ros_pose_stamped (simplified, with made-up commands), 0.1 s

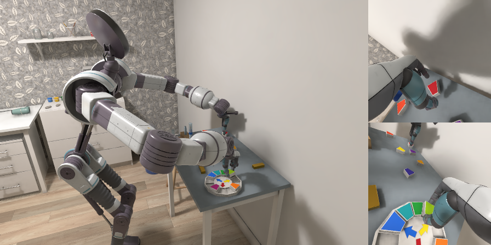R 716 -151 50, 0 0 -100, 69 72 0, 21, tips 21 29 153, 22 86 154, 9 56 78. L 791 371 48, -1 0 -100, -27 -96 0, 46, tips 21 -12 153, 21 -104 155, 9 -54 93. Base. Camera 440 -1241 828, 3 92 -40, 100 -4 -3
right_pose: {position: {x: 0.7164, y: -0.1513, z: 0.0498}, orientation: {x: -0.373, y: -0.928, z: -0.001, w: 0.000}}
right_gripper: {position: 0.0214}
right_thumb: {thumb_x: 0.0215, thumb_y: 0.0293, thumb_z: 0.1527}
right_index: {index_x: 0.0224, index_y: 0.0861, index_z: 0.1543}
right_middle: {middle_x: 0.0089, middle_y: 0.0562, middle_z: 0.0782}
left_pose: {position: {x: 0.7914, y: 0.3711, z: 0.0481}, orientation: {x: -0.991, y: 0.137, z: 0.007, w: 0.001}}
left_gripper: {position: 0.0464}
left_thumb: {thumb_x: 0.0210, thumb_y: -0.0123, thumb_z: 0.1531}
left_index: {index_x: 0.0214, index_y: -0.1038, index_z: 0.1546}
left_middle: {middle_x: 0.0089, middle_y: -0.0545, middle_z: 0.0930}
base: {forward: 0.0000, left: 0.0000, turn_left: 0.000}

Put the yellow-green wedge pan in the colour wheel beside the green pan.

right_pose: {position: {x: 0.7164, y: -0.1512, z: 0.0437}, orientation: {x: -0.373, y: -0.928, z: -0.002, w: 0.000}}
right_gripper: {position: 0.0062}
right_thumb: {thumb_x: 0.0224, thumb_y: 0.0449, thumb_z: 0.1491}
right_index: {index_x: 0.0243, index_y: 0.0703, index_z: 0.1504}
right_middle: {middle_x: 0.0090, middle_y: 0.0562, middle_z: 0.0781}
left_pose: {position: {x: 0.7913, y: 0.3711, z: 0.0482}, orientation: {x: -0.991, y: 0.137, z: 0.007, w: 0.001}}
left_gripper: {position: 0.0468}
left_thumb: {thumb_x: 0.0215, thumb_y: -0.0117, thumb_z: 0.1530}
left_index: {index_x: 0.0216, index_y: -0.1033, index_z: 0.1548}
left_middle: {middle_x: 0.0089, middle_y: -0.0545, middle_z: 0.0927}
